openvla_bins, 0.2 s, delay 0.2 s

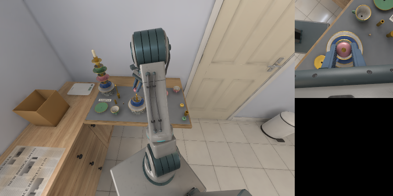R -78 -61 732, -38 82 42, -66 -56 50, 29. Base. Head -31 48. Camera 1553, 0 -67 -74

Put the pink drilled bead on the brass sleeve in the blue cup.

128 129 128 128 128 128 50 128 128 128 128 128
